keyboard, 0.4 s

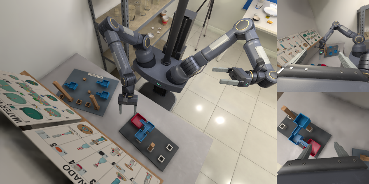R -33 842 356, -2 88 -48, -100 0 6, 76. L 412 547 434, -99 7 13, 14 39 91, 110. Base. Camera 1021, 3 86 51, 100 -4 0

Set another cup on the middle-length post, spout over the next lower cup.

R> a36 f9 w47 q16
